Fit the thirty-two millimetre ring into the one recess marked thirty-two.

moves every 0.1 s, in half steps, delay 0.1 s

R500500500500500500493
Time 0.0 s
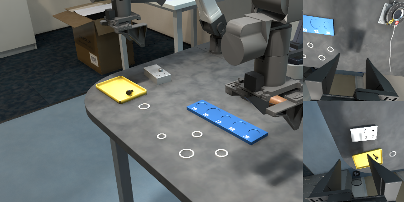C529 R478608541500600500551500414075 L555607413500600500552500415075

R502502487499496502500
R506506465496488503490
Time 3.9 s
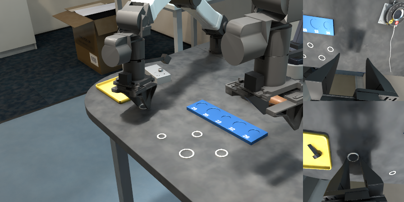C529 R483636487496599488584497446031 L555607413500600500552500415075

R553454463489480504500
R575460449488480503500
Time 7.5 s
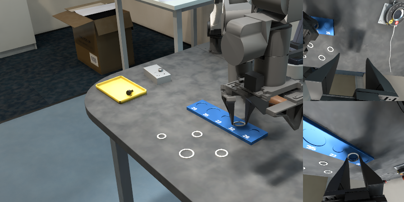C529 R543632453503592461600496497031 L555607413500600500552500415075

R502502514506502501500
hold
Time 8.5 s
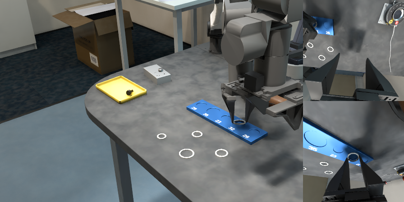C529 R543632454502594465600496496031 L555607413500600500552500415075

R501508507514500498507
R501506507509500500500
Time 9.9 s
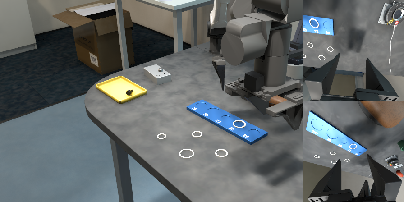C529 R544613463503594466600496496075 L555607413500600500552500415075

R499510493503500499460
R499526484504500500460
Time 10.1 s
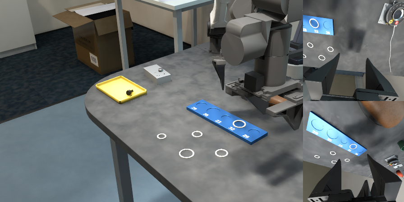C529 R544613463503594466600496496075 L555607413500600500552500415075

R499550475504500500460
R497564474504500500460
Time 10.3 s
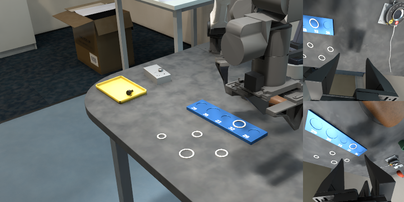C529 R543617460503595468600496496031 L555607413500600500552500415075

R499568475504500500469
R500562478504500500500
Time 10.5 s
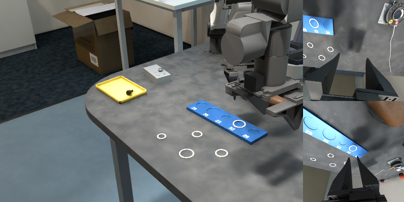C529 R543622458503595469600496496000 L555607413500600500552500415075

R499548484
R498532490502500501500
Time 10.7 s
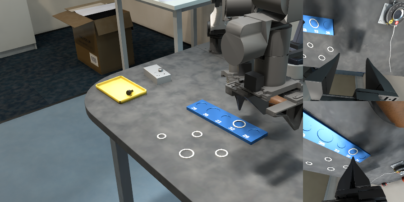C529 R543627456503596471600496496000 L555607413500600500552500415075

R498518495
hold
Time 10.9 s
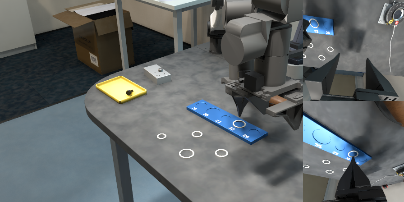C529 R543629456503596471600496496000 L555607413500600500552500415075

hold
R499504497
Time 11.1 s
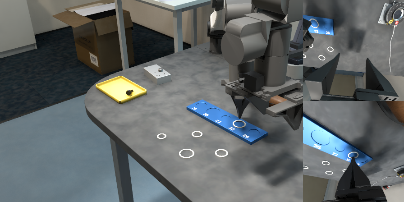C529 R543630456503596471600496496000 L555607413500600500552500415075

hold
hold
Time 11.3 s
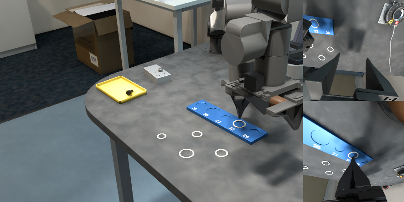C529 R543630456503596471600496496000 L555607413500600500552500415075

R498508495
R500516491
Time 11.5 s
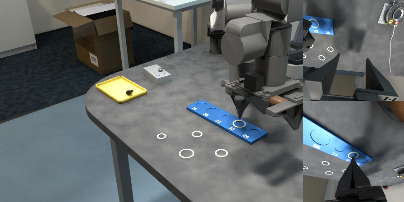C529 R543630455503596471600496496000 L555607413500600500552500415075

R500518487502500501500
R501514485
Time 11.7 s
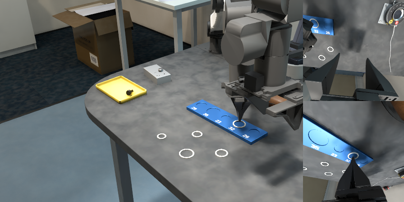C529 R543632454503596471600496496000 L555607413500600500552500415075

R501508483
R503504484500500500500
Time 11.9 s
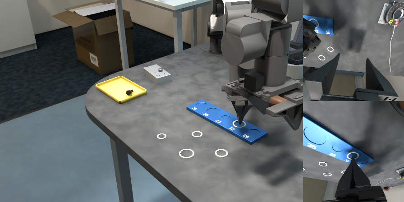C529 R544633453503596472600496496000 L555607413500600500552500415075

R503502484497500501500
R502502487
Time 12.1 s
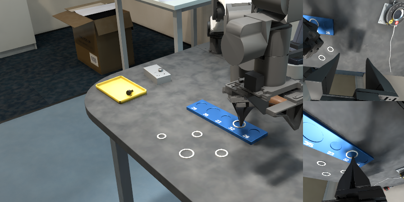C529 R544633451503596471600496497000 L555607413500600500552500415075

R500502491497502501500
R499502497
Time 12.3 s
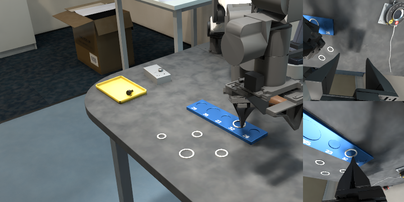C529 R544633450503595470600496496000 L555607413500600500552500415075

R498502508502500501500
R499498515504500500500
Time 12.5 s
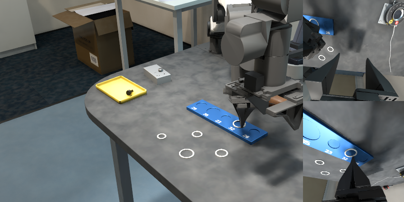C529 R544633450503595469600496496000 L555607413500600500552500415075

R500484518503500499500
R500464518500500500540
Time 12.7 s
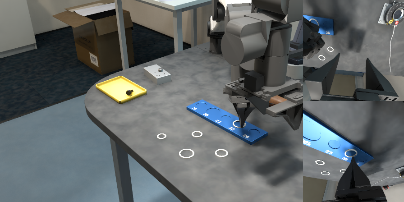C529 R544632451503595470600496496000 L555607413500600500552500415075

R502432519496500500540
R500408527496500500540
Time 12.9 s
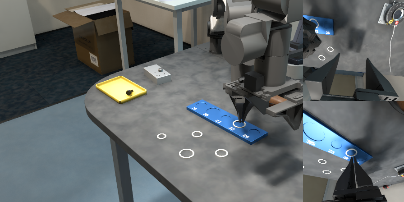C529 R544625453503595468600496496036 L555607413500600500552500415075

R502404538496500500540
R502414543497500501531
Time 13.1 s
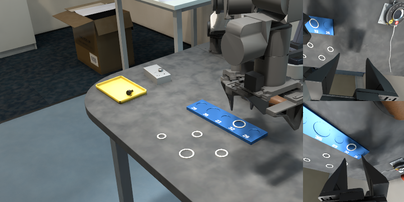C529 R544616457503594467600496497074 L555607413500600500552500415075

R502446532
hold
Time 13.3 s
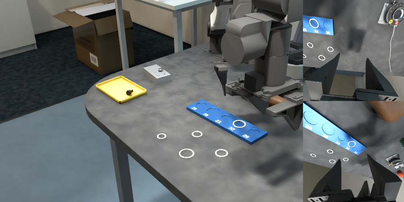C529 R544612459502594467600496497075 L555607413500600500552500415075

hold
hold
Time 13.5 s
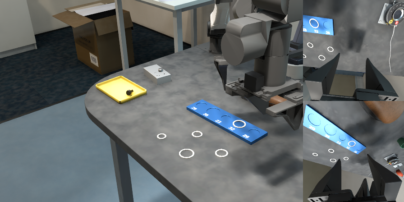C529 R544611459503594467600496497075 L555607413500600500552500415075

R499514497500502500460
R498534490503502499460
R497556483503500499460
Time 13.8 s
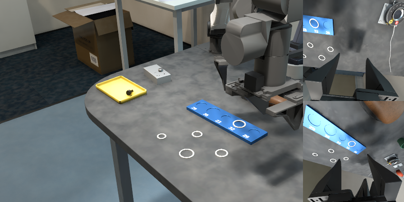C529 R544614459503594467600496496051 L555607413500600500552500415075

R497570479504500500460
R496574480504500500467
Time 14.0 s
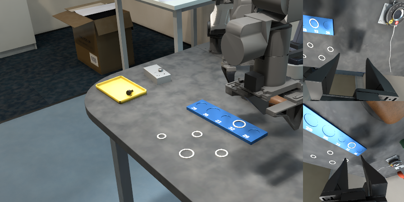C529 R544618458503595468600496496022 L555607413500600500552500415075

R496568485
R498554490502500501500
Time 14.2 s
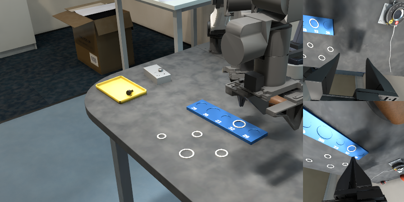C529 R544625456503595470600496496000 L555607413500600500552500415075

R499542493502500501500
R496532494
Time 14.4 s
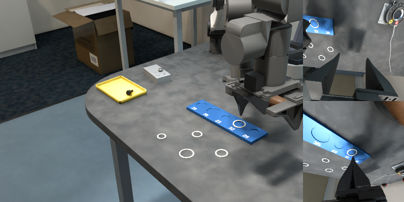C529 R544630455502595470600496496000 L555607413500600500552500415075

R498526495
R498518495
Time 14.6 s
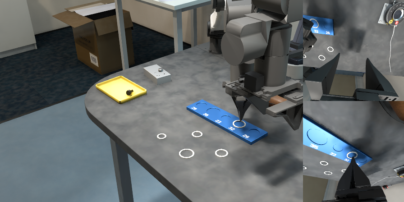C529 R544632454503595470600496496000 L555607413500600500552500415075

hold
R499506497
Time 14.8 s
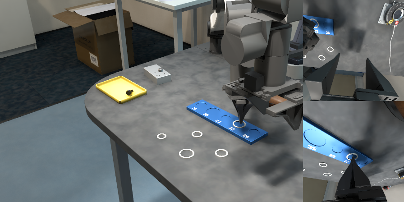C529 R544633454503596471600496496000 L555607413500600500552500415075

hold
hold
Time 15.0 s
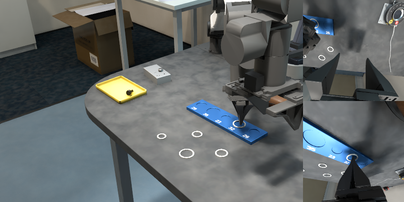C529 R544633454503596471600496496000 L555607413500600500552500415075

R498502490
R497502483
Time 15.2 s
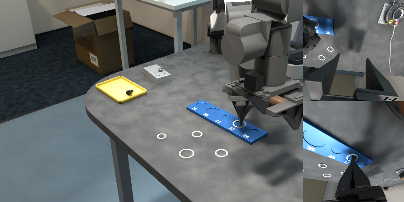C529 R544633453503595470600496496000 L555607413500600500552500415075

R497502483
R500502487
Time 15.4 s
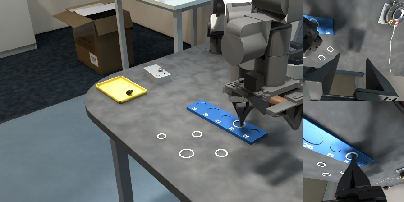C529 R544633451503595470600496496000 L555607413500600500552500415075

R500504491
R497504492
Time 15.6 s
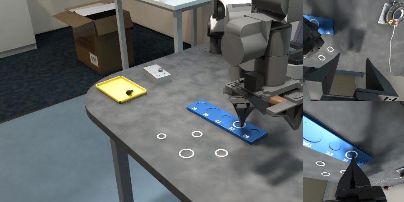C529 R544633451503596471600496496000 L555607413500600500552500415075

R497504492500500500500
hold
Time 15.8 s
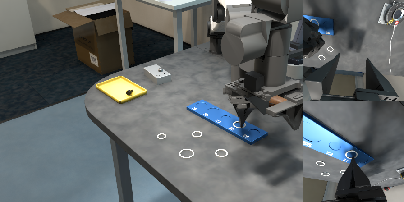C529 R543633451503596472600496496000 L555607413500600500552500415075

hold
hold
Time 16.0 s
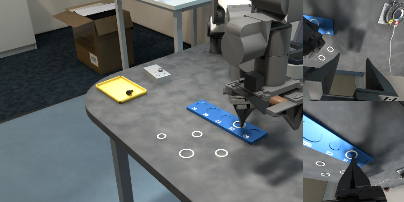C529 R543633451503596472600496496000 L555607413500600500552500415075

R499500497
R499494502
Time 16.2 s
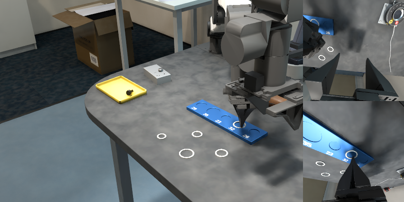C529 R543633451503596471600496496000 L555607413500600500552500415075

R498482504496500500500
R498464508496500500540
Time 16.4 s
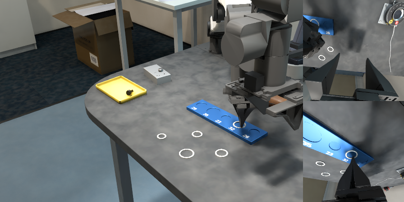C529 R543632451503596471600496496000 L555607413500600500552500415075

R500432513493500501540
R501408525493500501540
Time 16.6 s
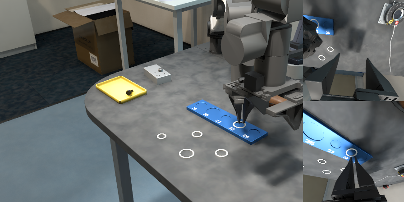C529 R544625453502595468600496496041 L555607413500600500552500415075

R501404536496500500540
R501416540497500501527
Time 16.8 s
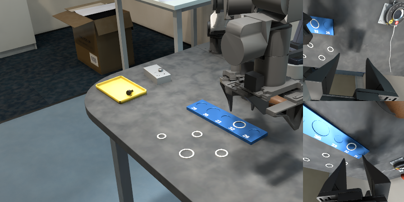C529 R544618455502594466600496496069 L555607413500600500552500415075

R501448531
R499476517500500500500
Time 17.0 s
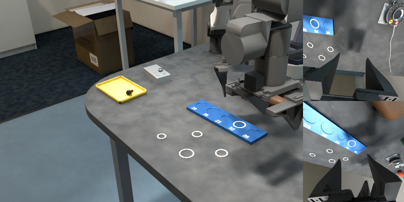C529 R544612458502594466600496496075 L555607413500600500552500415075

R499492506
hold
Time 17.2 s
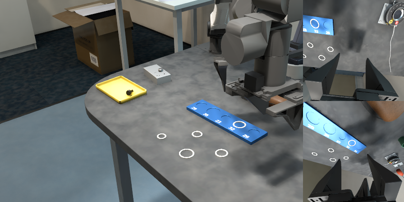C529 R544612459502594466600496496075 L555607413500600500552500415075

hold
hold
